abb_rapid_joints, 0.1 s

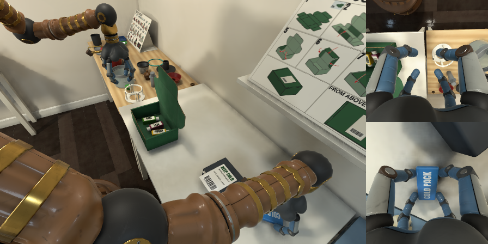R joints 47 46 -62 54 40 -82 -1, 742 -500 18, 0 0 -100, 100 -1 0, 81, tips 0 -50 179, 52 0 179, 0 51 179, -51 0 179. L joints 87 46 -103 127 47 -106 -6, 475 323 177, 0 0 -100, -71 70 0, 70, tips 0 45 179, 45 0 179, 0 -45 179, -44 0 179. Torso joints 511. Base. Camera 367 -547 651, 36 62 -70, 88 -47 3
T_ROB_R: MoveAbsJ [47.4,46.0,-61.9,53.8,39.8,-81.8,-0.6], vmax, fine, tool0;
T_ROB_R: g_MoveTo 81.2;
T_ROB_R: Set_thumb [0.0,-49.6,179.2];
T_ROB_R: Set_index [52.2,0.2,179.0];
T_ROB_R: Set_middle [0.2,51.2,179.0];
T_ROB_R: Set_ring [-51.0,-0.2,179.0];
T_ROB_L: MoveAbsJ [86.6,46.1,-103.4,126.8,46.9,-106.4,-5.6], vmax, fine, tool0;
T_ROB_L: g_MoveTo 69.8;
T_ROB_L: Set_thumb [0.0,44.7,178.6];
T_ROB_L: Set_index [44.9,0.1,178.8];
T_ROB_L: Set_middle [-0.1,-44.7,178.9];
T_ROB_L: Set_ring [-44.4,0.2,178.5];
Set_torso [510.7];
Set_base [0.0,0.0,0.0];

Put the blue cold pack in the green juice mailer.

T_ROB_R: MoveAbsJ [47.2,46.0,-61.9,53.5,39.8,-81.7,-0.7], vmax, fine, tool0;
T_ROB_R: g_MoveTo 66.2;
T_ROB_R: Set_thumb [0.0,-44.7,176.1];
T_ROB_R: Set_index [42.1,-0.3,175.4];
T_ROB_R: Set_middle [-0.3,42.2,175.5];
T_ROB_R: Set_ring [-42.6,-0.2,175.5];
T_ROB_L: MoveAbsJ [86.5,46.1,-103.3,126.8,46.9,-106.4,-5.5], vmax, fine, tool0;
T_ROB_L: Set_thumb [0.0,44.8,178.7];
T_ROB_L: Set_index [45.3,0.8,178.4];
T_ROB_L: Set_middle [0.0,-44.4,178.4];
T_ROB_L: Set_ring [-44.6,1.0,178.2];
Set_base [0.1,0.0,0.0];
